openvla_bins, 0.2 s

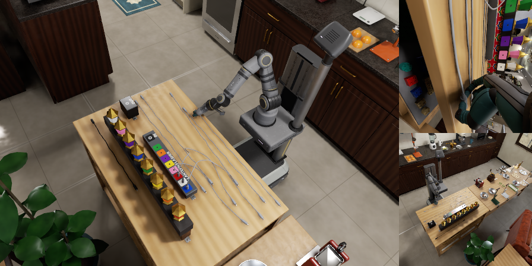R -19 -127 1896, -39 -2 92, -82 47 -33, 2, tips 15 28 90, 17 49 91, 5 37 54. Base. Camera 1444, 5 -60 -80

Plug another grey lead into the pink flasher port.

128 121 109 121 131 129 1 128 128 128 127 129 129 128 128 127 128 128 128
